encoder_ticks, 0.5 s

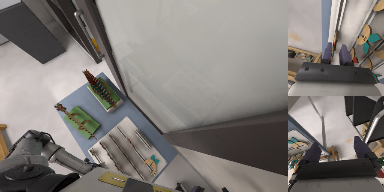R joints -66 21 19 133 -148 87 -139, -23 -370 184, -30 7 -95, -62 -77 14, 94. L joints 8 51 -111 123 2 -75 -20, -52 241 97, -16 11 -98, 82 -54 -20, 24. Torso joints 682. Camera 215 13 920, 36 9 -93, 24 -97 0
1293,2282,2260,3560,359,3041,461,94,2140,2632,782,3445,2072,1191,1816,24,682

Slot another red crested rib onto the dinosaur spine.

1293,2281,2259,3560,358,3041,461,94,2130,2617,786,3373,2067,1250,1817,24,682
